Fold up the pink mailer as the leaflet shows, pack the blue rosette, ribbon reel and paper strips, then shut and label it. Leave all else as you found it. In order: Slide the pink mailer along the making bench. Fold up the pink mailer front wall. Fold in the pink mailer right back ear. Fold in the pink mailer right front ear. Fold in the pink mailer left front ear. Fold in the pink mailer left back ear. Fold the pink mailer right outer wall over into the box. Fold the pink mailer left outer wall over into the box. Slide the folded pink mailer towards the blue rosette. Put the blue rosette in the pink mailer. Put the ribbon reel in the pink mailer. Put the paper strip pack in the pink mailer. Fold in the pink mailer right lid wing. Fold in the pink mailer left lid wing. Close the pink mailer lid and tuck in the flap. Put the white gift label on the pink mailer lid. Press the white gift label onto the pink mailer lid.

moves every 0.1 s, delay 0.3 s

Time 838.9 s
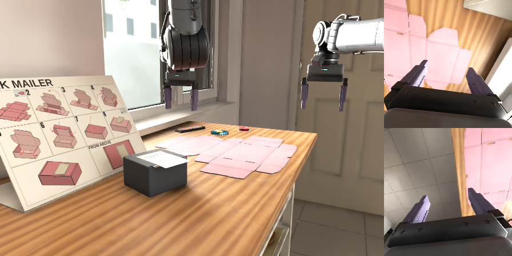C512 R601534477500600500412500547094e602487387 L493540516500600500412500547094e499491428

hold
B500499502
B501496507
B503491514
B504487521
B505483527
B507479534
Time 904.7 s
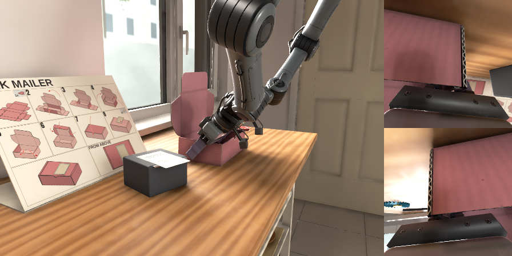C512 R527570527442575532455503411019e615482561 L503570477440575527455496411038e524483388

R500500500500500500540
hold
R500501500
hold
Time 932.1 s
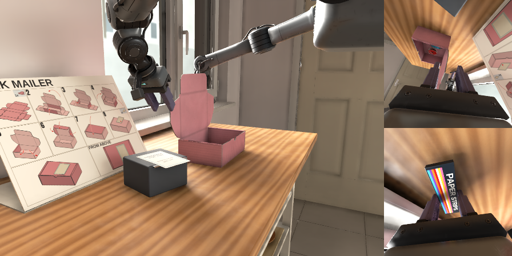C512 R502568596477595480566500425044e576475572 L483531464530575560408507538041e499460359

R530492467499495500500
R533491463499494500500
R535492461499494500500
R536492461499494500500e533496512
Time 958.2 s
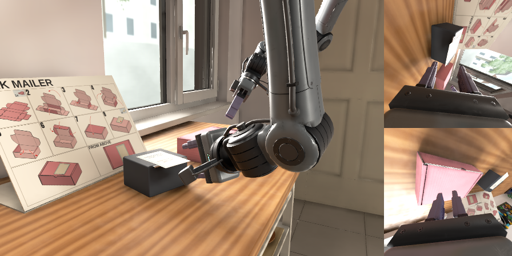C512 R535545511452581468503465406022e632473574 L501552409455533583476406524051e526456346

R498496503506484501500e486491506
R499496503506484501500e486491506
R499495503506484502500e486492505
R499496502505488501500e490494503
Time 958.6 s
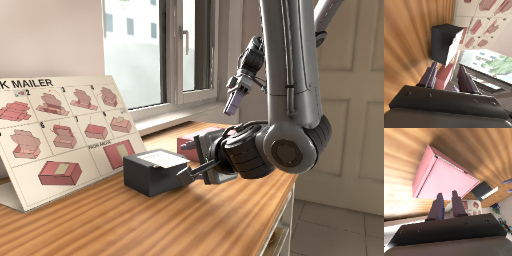C512 R535543512458583464524472407022e627470576 L501553409455533583476406524051e526456346

R499498501502495500500
hold
hold
hold
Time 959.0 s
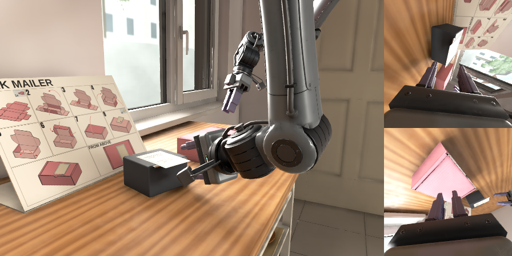C512 R534541513464586463546481413022e621466579 L501552409455533583476406524051e526456346

hold
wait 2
L492505506504500504494
L485510511507499508500
L485509515507499507500e516532515
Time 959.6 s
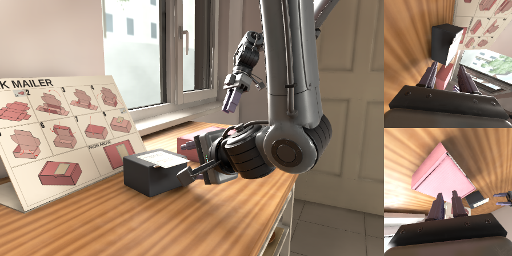C512 R534541513465586463545481413022e621466578 L501553409455533583476406524051e526456346

L485506514506499505500e515523511
L485504511504499504494e511516509
L486502512e506510505
L492501508501500501494
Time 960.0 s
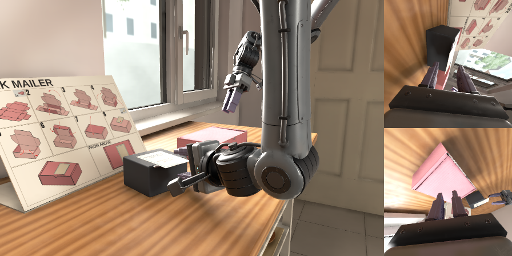C512 R534541513465586463545481413022e621466578 L496556414452521585485402515045e531466352

hold
L500500499500500500497
hold
R500500500500500500478 L500500500500500500470
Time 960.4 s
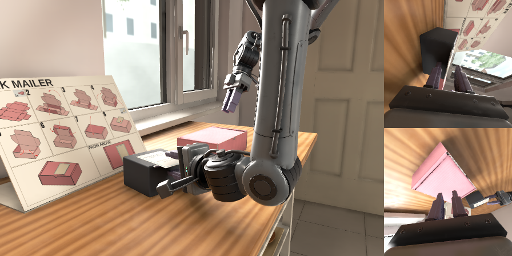C512 R534541513465586463545481413022e621466578 L491557418451516586488401512033e534471355

hold
hold
hold
hold
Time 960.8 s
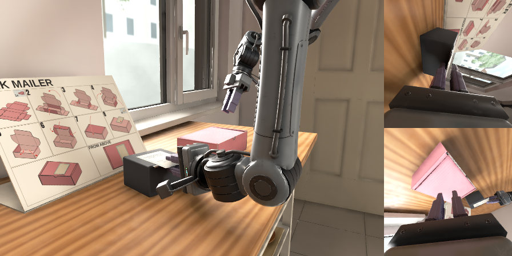C512 R534541513465586463545481413022e621466578 L491557418451516585488401512009e534472355

hold
R499499500500498500500 L500500500
R493495499503492501500 L499488501
R486490498506487501500 L498473502
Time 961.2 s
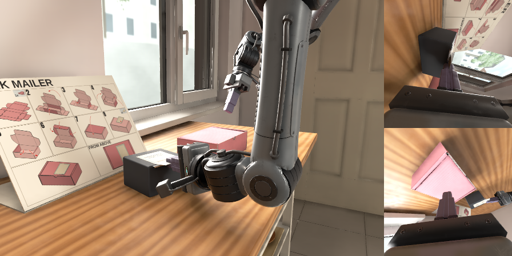C512 R534541513465586463545481413000e621466578 L491556418451515586489401511000e534472355

R482488497507484501500 L500462502
R483488498508483501500 L503459503
R484488498508482501500 L511471517500499500500
R483488499508483501500 L518486534500497500500
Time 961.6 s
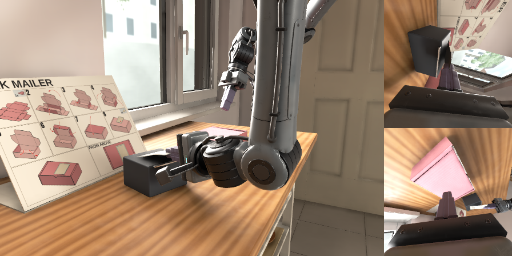C512 R530538512469588463557486419000e615465578 L491548419451516585488401512000e531465351

R484489500508483501500 L522496546500497499500
R485489499507484501500 L522501548500497499500e499518514
R490493499504491501500 L521503547500497500500e500523519
R497498500501497500500 L521503547500497500500
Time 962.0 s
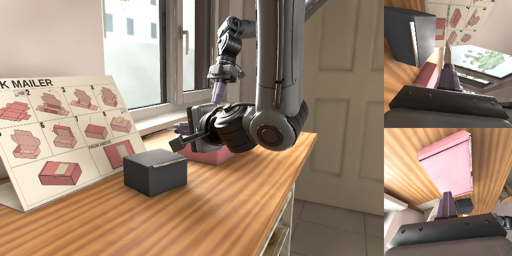C512 R523533512476591467577497436000e601461576 L496538429448517584487402512000e527456345

L523504547499497499500
L522504547499497499500
L521503547500496500500
L521503547500496500500e511530531
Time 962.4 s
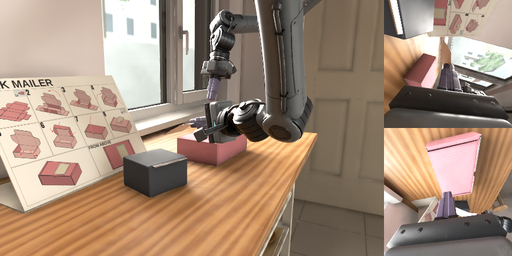C512 R519530511480593468584500446000e594458574 L506539450444518581486402512000e528465353

L522503546500497499500e511528533
L521503546500497499500e515527534
L522503546499497499500e519526536
L522503547499497500500e521524539
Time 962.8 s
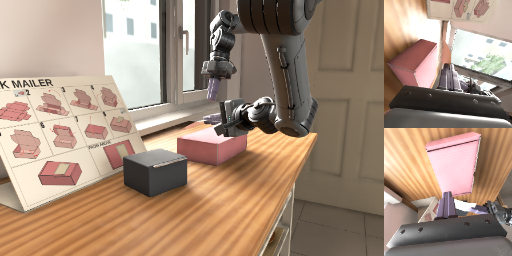C512 R519530511480593468584500446000e594458574 L515540471440519578485402512000e533478365

L521503547500496500500e523522541
L520503544500497499500e523519540
L513502526499498499500
L504500507
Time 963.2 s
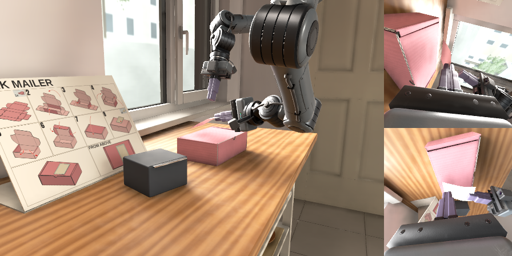C512 R519530511480593468584500446000e594458574 L525542491436519575484402511000e540490381

L499500498
hold
hold
hold
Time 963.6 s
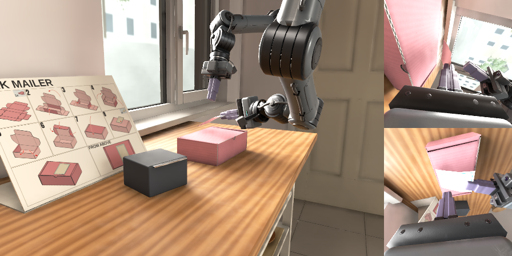C512 R519530511480593468584500446000e594458574 L529542501434520573482402511000e547495392

hold
R496520497 L502510500499499498500
R493540495 L504519499498498496500
R493545493500499500500 L505519497497498496500
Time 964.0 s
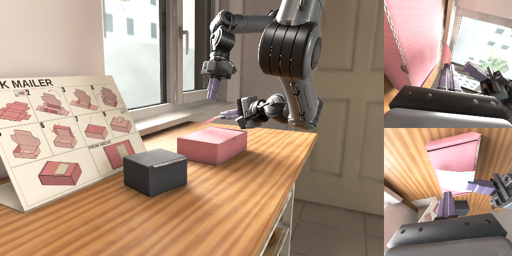C512 R519530511480593468584500446000e594458574 L529542501435520573482402512000e547495391

R493541494 L504516497498499497500
R495533496 L503514499498500497500
R498525497 L504512498498500496500
R499518498e497504494 L502507498
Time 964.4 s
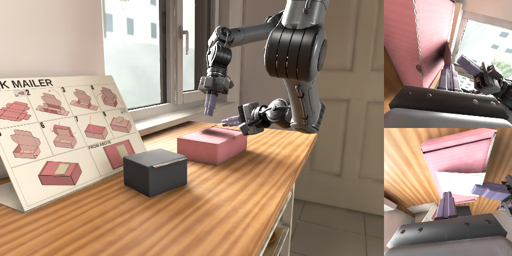C512 R517546509480593468585500447000e592463569 L531549500434526571477404514000e550496393

R499513499 L500503499
R499507500
hold
hold
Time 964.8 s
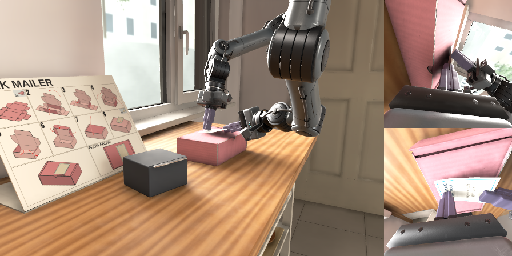C512 R516556508480593468585500447000e591467564 L532553499435530570474405516000e551496393

L501500500500500500512
hold
hold
hold
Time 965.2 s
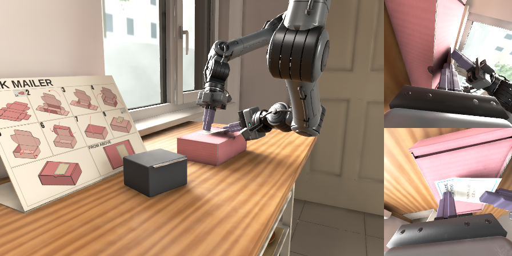C512 R515557508480593468585500447000e591467564 L532553499435530570474405516000e551496393

hold
hold
L506495491
L515487475
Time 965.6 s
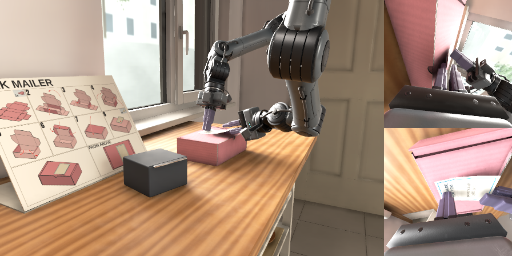C512 R515557508480593468585500447000e591467564 L532553499435530570474405516012e551496393

L515481461
L505478457e495486458
R501500499 L496475457e492482456
R503494498 L493474456e493479454
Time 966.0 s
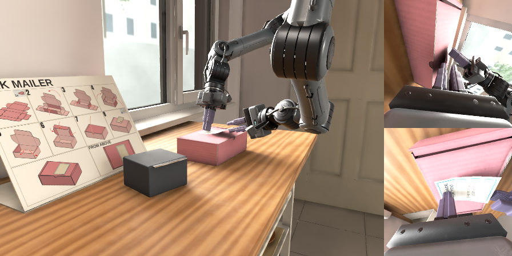C512 R515557508480593468585500447000e591468564 L536550492435530570474405516012e552495388

R511491493 L495479466e499482463
R522494487 L498490484e502490482
R524503487 Le501498496
R512512493
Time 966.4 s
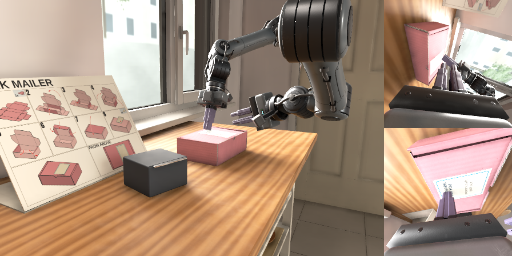C512 R516555507480593468585500447000e591467565 L535539473435530570473405517012e549488369

R502512498
R499505500
R501501500
R502493499
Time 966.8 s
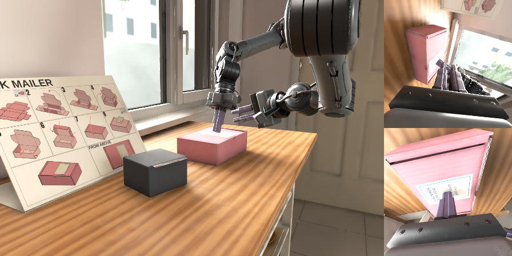C512 R524557503480593468585500447000e596470566 L535538472435530570474405516012e549486365

R511490493
R522494486
R523503485
R512512493
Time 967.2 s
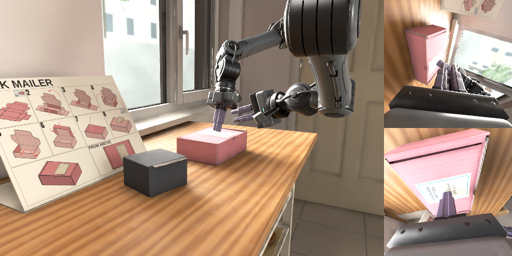C512 R524555502480593468585500447000e596469566 L535538472435530570474405516012e549486365

R502512499
R499506500
hold
hold
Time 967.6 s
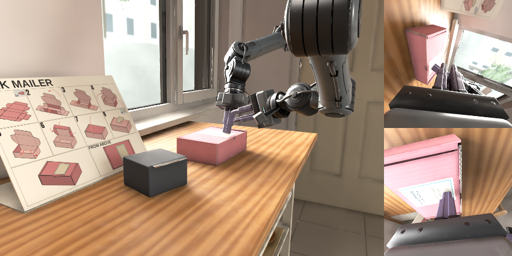C512 R532557498480593468585500447000e601472567 L535538472435530570474405516012e549486365

R506488509501503502540 L500499500500500500528
R514474519501507505500
R523473530501510507500e543484531 L501500501
R528481536501512509500e554482531
R530484538501513510500
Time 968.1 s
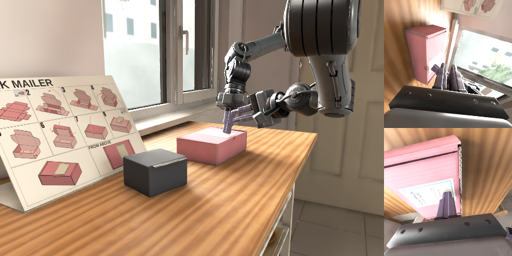C512 R532555499478593469584501445000e603471568 L534538471435530570474405516012e549486365

R528485536501513509500
R517490523501508505500
R505497508 L499500500
hold
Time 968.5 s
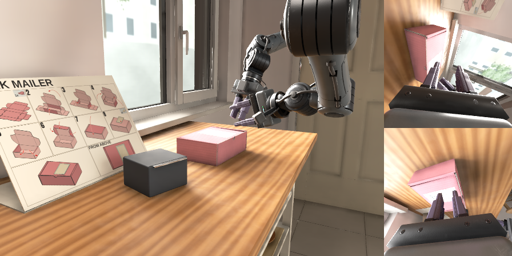C512 R544546514462589476572512432031e625464581 L535538472435530570474405516040e549486365

hold
hold
hold
hold
